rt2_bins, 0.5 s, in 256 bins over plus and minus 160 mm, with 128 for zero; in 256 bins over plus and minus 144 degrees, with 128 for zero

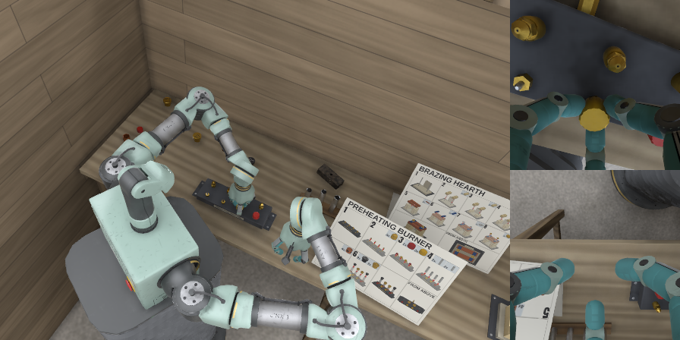R 375 -219 1112, 0 0 -100, 0 100 0, 41, tips 0 -29 147, 25 14 147, -25 14 147. L 409 80 915, 1 1 -100, 98 -19 1, 20, tips 0 17 146, 15 -9 146, -16 -9 146. Base. Camera -100 -503 2232, 40 42 -81, 81 -58 10

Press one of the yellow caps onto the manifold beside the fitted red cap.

0 128 128 128 128 128 128 181 128 128 128 128 128 128 128 128 128 128 128 122 128 128 128 246 128 128 128 128 128 128 128 128 128 128 128 128
